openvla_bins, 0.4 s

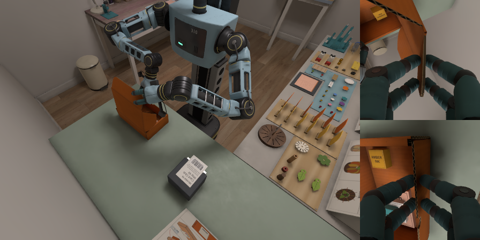R -184 -115 933, -25 77 59, 62 -33 71, 2, tips 19 -11 130, 19 7 130, -19 8 129, -19 -10 131. L -176 -93 693, -82 5 56, -53 27 -80, 1, tips 18 11 131, 19 -6 130, -19 -8 130, -19 9 131. Base. Camera 752, 0 -59 -81

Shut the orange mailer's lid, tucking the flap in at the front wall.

128 102 106 125 119 117 155 128 103 128 128 156 128 128 154 129 128 101 128 139 127 137 59 111 163 149 128 153 128 128 100 129 128 101 129 128 154 128 128 128 128
